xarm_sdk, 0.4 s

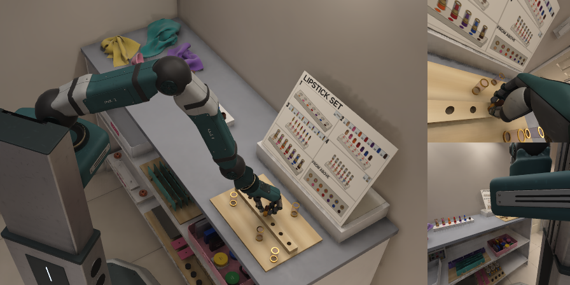R 240 -561 55, 0 0 -100, 28 -96 0, 8, tips 15 36 124, 24 57 125, 7 60 125. Base. Camera -798 -753 1401, 66 24 -71, 35 -94 1
arm.set_servo_cartesian([240.5, -560.5, 54.8, -179.8, -0.1, 16.3])
arm.set_gripper_position(69)
arm.move_thumb(15.5, 35.9, 124.4)
arm.move_index(24.4, 57.2, 125.2)
arm.move_middle(6.7, 60.2, 125.4)
base.move(0.0, 0.0, 0.0)

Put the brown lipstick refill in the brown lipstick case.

arm.set_servo_cartesian([283.5, -527.7, 77.6, -179.9, 0.0, 21.3])
arm.set_gripper_position(0)
arm.move_thumb(16.4, 46.8, 120.4)
arm.move_index(23.2, 52.0, 123.4)
arm.move_middle(6.4, 53.2, 122.4)
